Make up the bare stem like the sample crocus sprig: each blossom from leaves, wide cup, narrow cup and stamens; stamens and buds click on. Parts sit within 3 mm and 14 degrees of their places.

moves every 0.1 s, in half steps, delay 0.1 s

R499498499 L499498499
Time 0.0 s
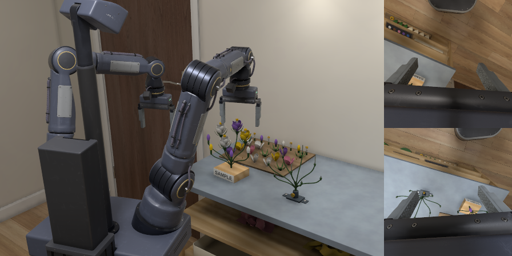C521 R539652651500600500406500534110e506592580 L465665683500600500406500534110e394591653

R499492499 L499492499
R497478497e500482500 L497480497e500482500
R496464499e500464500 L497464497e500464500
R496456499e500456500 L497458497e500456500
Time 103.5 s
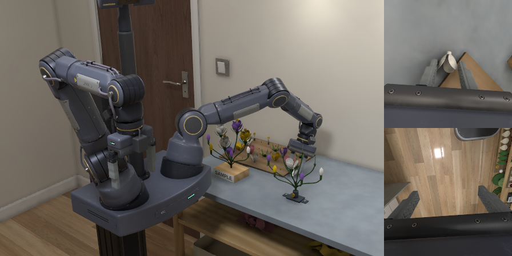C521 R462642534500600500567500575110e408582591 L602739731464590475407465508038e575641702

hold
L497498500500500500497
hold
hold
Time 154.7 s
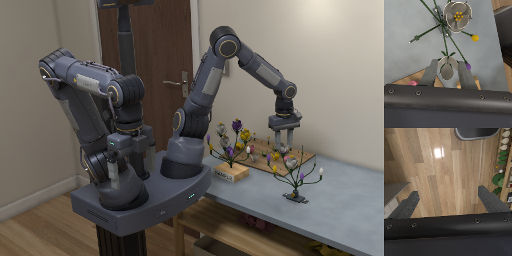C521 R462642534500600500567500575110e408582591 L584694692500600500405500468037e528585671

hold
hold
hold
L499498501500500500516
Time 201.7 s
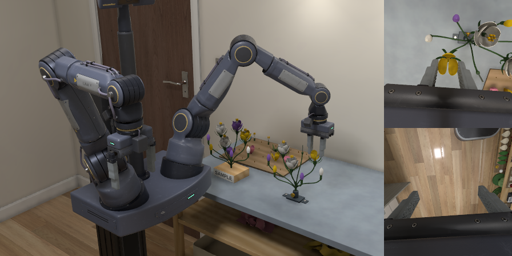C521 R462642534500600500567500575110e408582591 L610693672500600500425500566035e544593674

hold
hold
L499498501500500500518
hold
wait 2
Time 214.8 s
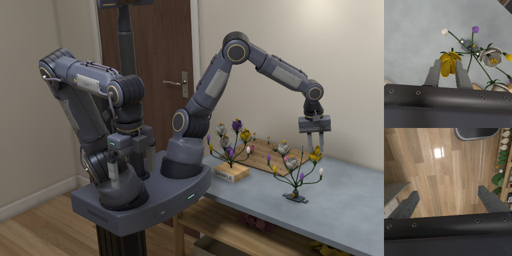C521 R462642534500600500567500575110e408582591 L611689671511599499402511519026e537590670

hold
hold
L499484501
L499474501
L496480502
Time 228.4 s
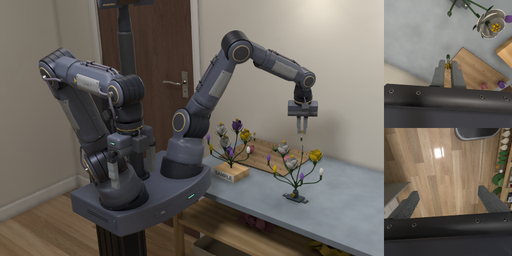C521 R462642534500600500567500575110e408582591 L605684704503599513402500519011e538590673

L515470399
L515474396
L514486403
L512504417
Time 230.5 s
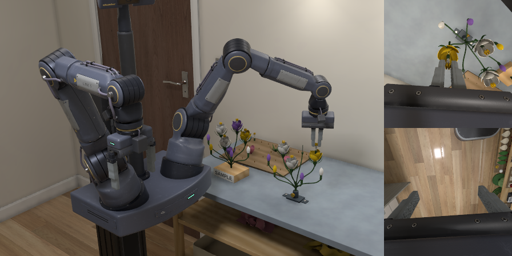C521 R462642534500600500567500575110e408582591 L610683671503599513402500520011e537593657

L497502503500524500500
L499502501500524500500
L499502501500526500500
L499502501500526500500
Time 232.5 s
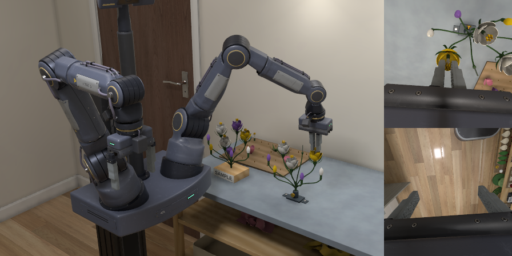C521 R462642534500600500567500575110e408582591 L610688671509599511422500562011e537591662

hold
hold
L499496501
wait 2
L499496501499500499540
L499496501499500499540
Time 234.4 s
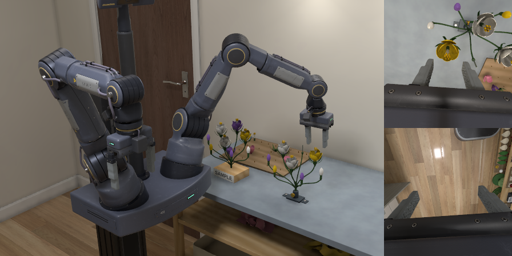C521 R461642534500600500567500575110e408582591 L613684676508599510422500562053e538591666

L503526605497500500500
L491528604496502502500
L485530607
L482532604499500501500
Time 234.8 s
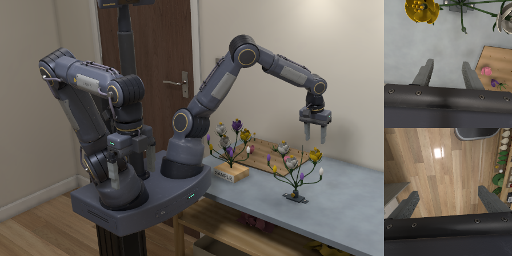C521 R461642534500600500567500575110e407582591 L615690698507599508422500563053e545594675

L479532605499500501500
L477532605497500503500
L472532604
L472532601497500500500
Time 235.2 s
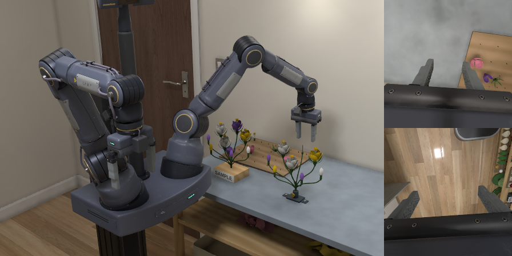C521 R462642534500600500567500575110e408582591 L611698721505600506422500563053e550597685

L471532602497500500500e527530545
L472532601497500503500
L471534602
L468536603499500501500
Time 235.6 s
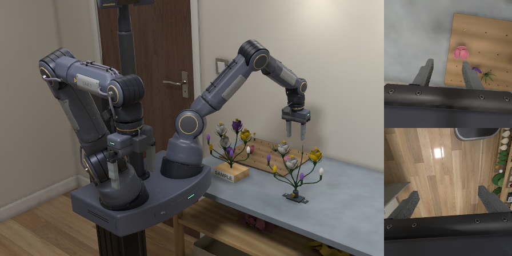C521 R462642534500600500567500575110e408582591 L605705743503600504422500563053e556603696

L469536601497500500500
L472534598497500500500
L470536597499500501500
L471538600499500501500
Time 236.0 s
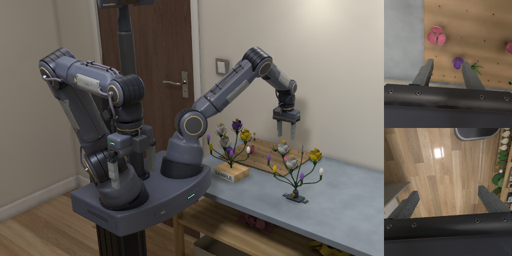C521 R462642534500600500567500575110e408582591 L599713766502600502422501563053e560613710

L473538594497500503500
L477538584
L484536558
L492532527500500500500
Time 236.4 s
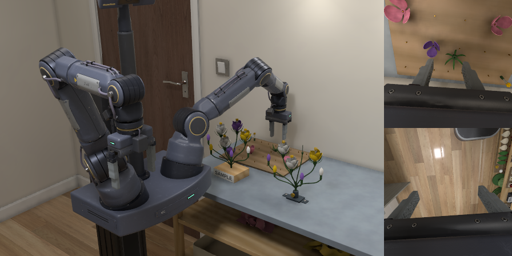C521 R462642534500600500567500575110e408582591 L593722786500600500422500563053e561627724

L496522507
L499508501
hold
L499498499
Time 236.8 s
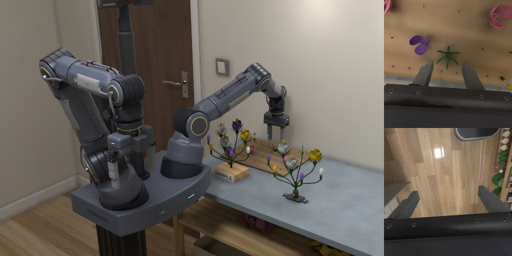C521 R462642534500600500567500575110e408582591 L592728790500600500422500563053e562632728

hold
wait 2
L497496497
hold
hold
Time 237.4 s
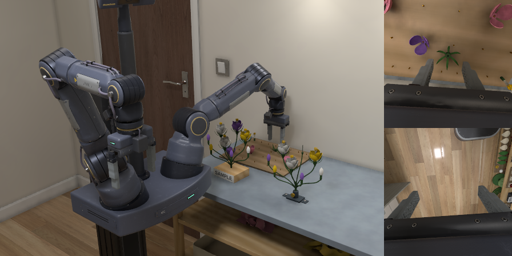C521 R462642534500600500567500575110e408582591 L592728790500600500422500563053e562632728

hold
L497518500
L497538500
L499542499
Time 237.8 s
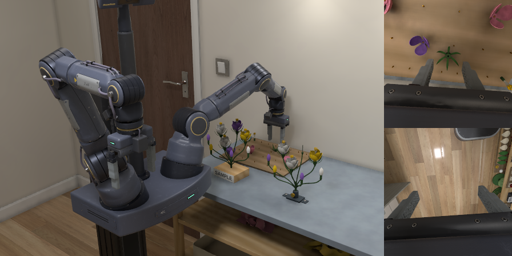C521 R462642534500600500567500575110e408582591 L592729789500600500422500563053e562633728

L499532499
L497524500
L497516500
L499506499
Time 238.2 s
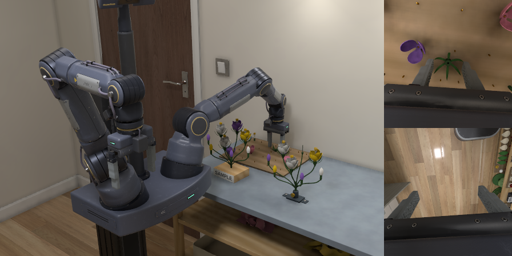C521 R462642534500600500567500575110e408582591 L592737789500600500422500563053e563638729

hold
L499498499
hold
L497498500500500500497
L497498500500500500496
hold
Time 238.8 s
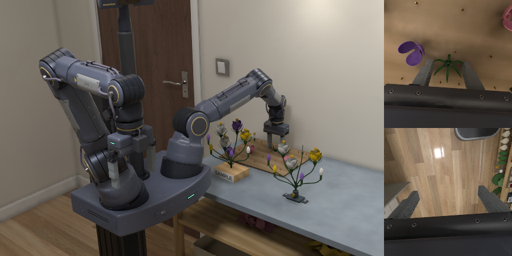C521 R462642534500600500567500575110e408582591 L592738789500600500422500563053e563639729

L499498499499500499497
hold
L497498500500500500497
hold
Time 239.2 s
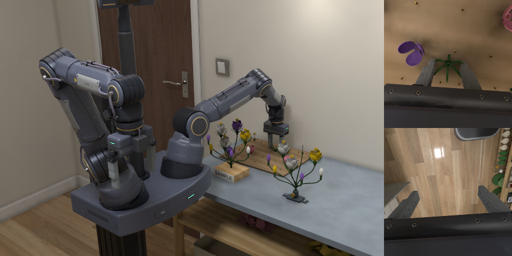C521 R462642534500600500567500575110e408582591 L592738789500600499422501563046e563639730

L499498499500500500497
hold
hold
L497496500
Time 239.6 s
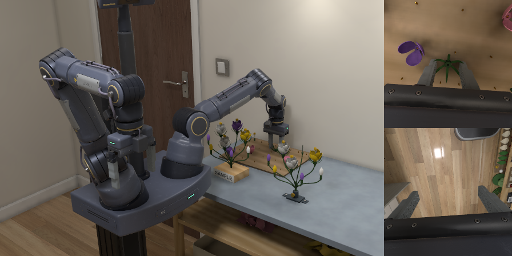C521 R462642534500600500567500575110e408582591 L592738789500600499422500563041e563639730

L497484500
L494472498501498499500
L468462485501494499497
L442458470500490500496e488432471
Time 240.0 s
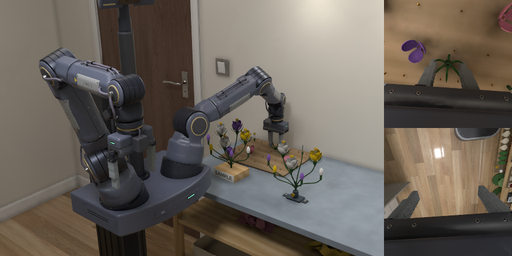C521 R462642534500600500567500575110e408582591 L591735789500600500422500562040e562636729

L435448450500490500508e485418457
L443444431499490501500
L460440416499488501508
L476438409499488501500
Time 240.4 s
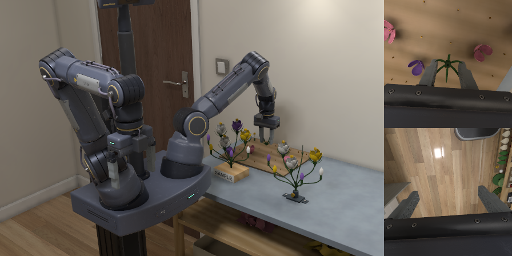C521 R462642534500600500567500575110e408582591 L579724777501600500417501555038e559619721

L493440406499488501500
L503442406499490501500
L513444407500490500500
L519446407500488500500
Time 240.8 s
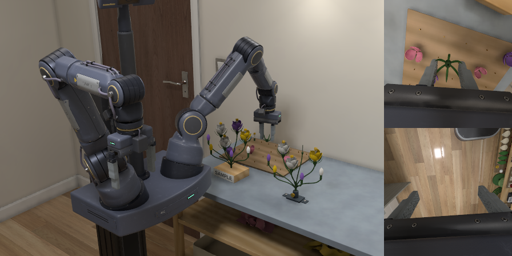C521 R462642534500600500567500575110e408582591 L578711756501600500412501548038e551602706

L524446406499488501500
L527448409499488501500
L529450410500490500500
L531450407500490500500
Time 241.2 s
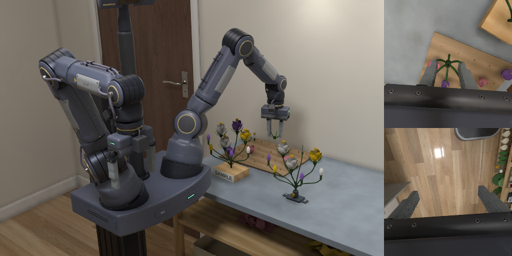C521 R462642534500600500567500575110e408582591 L584699736500600500408500540037e541591696

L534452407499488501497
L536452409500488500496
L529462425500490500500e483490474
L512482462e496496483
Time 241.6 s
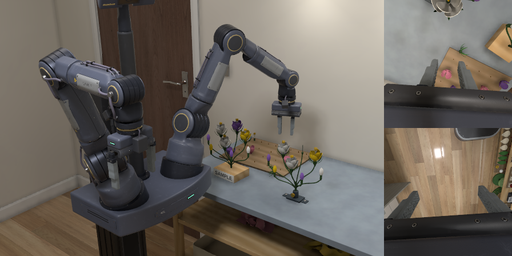C521 R462642534500600500567500575110e408582591 L592689716500600500405500532034e533586690

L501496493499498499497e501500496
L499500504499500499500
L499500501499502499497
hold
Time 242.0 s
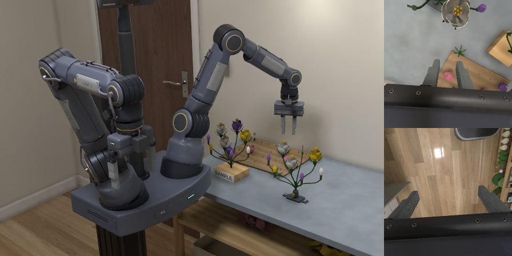C521 R462642534500600500567500575110e408582591 L592688713500600500405500531027e532586688

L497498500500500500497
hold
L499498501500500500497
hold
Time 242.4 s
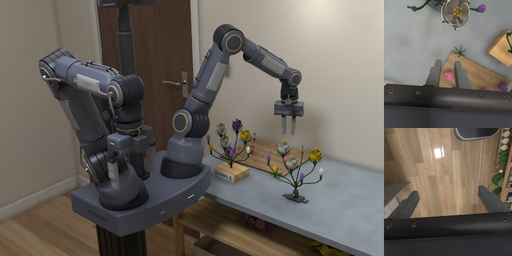C521 R462642534500600500567500575110e408582591 L592688713500600500405500531021e532586688

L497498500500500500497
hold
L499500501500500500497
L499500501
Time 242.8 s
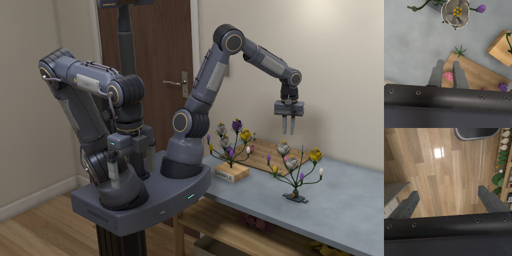C521 R462642534500600500567500575110e408582591 L592688713500600500405500531015e532586688

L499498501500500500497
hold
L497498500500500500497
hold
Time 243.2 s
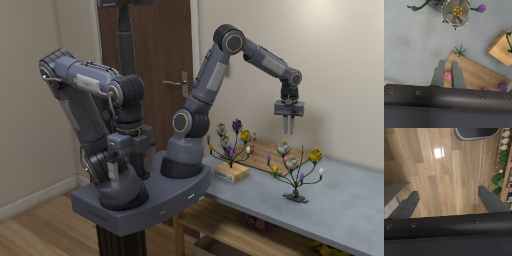C521 R462642534500600500567500575110e408582591 L592688713500600500405500531007e532586688

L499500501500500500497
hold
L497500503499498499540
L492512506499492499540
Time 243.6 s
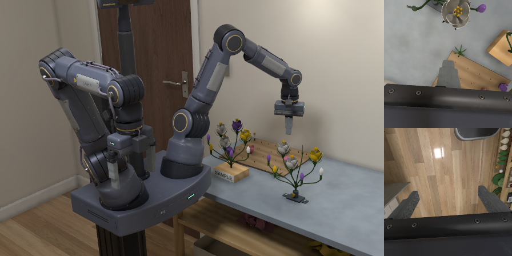C521 R462642534500600500567500575110e408582591 L593688713500600500405500531000e533586688

L487530515497486500540
L483554522496482499540
L479570527496480499540
L478578528496480499534
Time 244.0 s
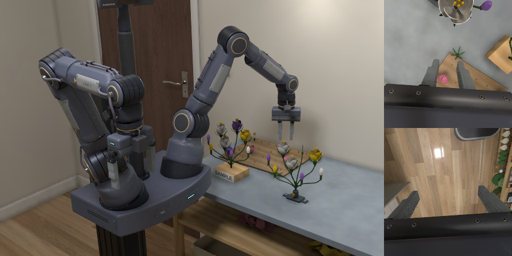C521 R462642534500600500567500575110e408582591 L590697717501600497402501520040e536588688

L479582530496480499500
L479582530496480499500
L479580527496482499500
L483574519496482496500
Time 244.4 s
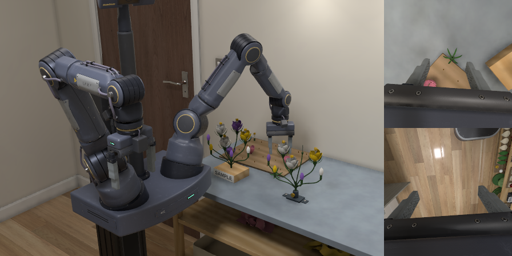C521 R462642534500600500567500575110e408582591 L586715723501600494400502505066e548595690

L487568515496482496500
L491550510499488499500
L496532504
L497514500
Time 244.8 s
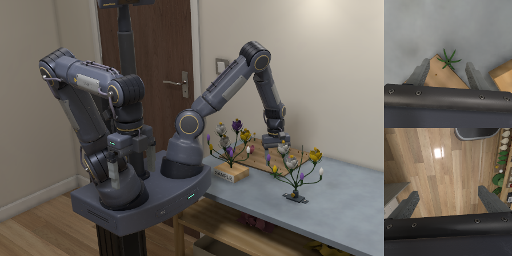C521 R462642534500600500567500575110e408582591 L583728726503600492400503495066e556604695

hold
hold
L499498501
L499500501
L499516501
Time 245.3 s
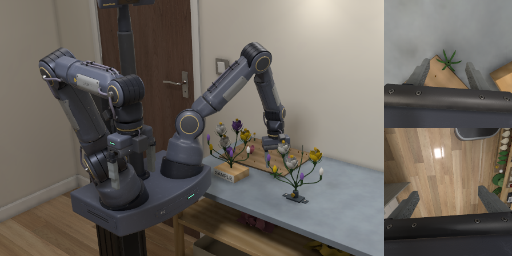C521 R462642534500600500567500575110e408582591 L584730726504600492400503495066e557605696

L499532501
L497536500
L497530500
L499524501
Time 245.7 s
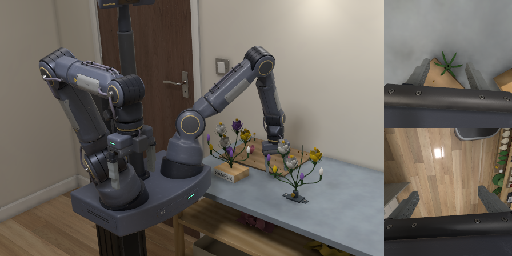C521 R462642534500600500567500575110e408582591 L583736726504600492400503495066e560609698

L499516501
L497508500
L497502500
hold
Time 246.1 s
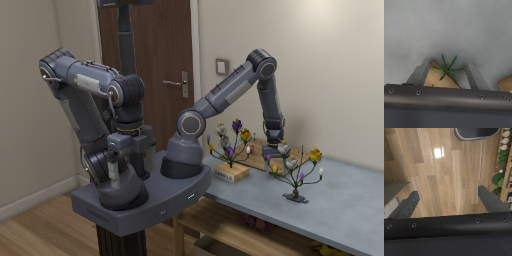C521 R462642534500600500567500575110e408582591 L583740726504600493400503495066e562612699

hold
L497498500500498500497
L497498500500498500496
hold
hold
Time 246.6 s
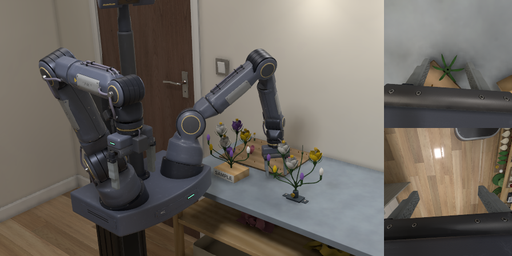C521 R462642534500600500567500575110e408582591 L583740726504600493400503494066e562612699

hold
L499498501499502499497
hold
L500498500500500500497
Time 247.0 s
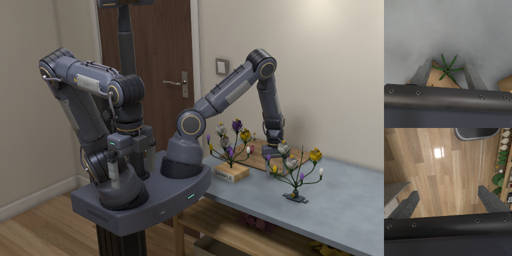C521 R462642534500600500567500575110e408582591 L583740726504600492400504495059e562612699

L499498499
L497500500500500500497
hold
hold
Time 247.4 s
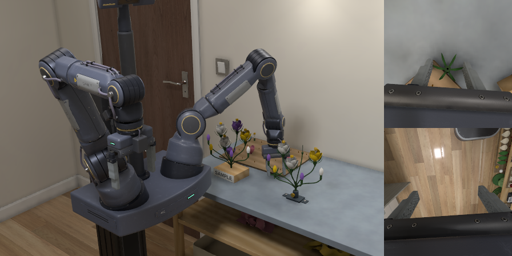C521 R462642534500600500567500575110e408582591 L583740726504600492400503495055e562612699

L497494500500500500497
L497486500
L500472500
L499456501500500500497
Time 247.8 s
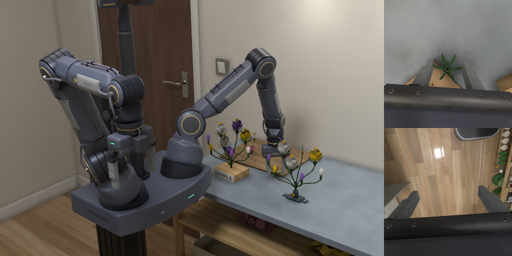C521 R462642534500600500567500575110e408582591 L583738726504600492400503495052e561611699

L497450500
L497454500
L497468500500500500497
L499484501
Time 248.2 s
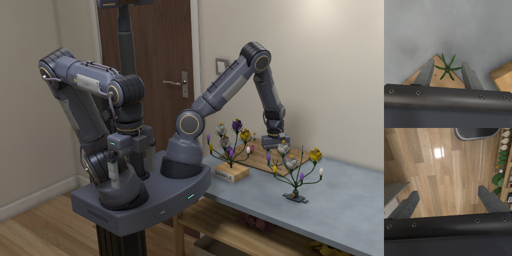C521 R462642534500600500567500575110e408582591 L583728726504600492400503495050e557604696

hold
hold
L499500499500500500497
L497496500500500500496
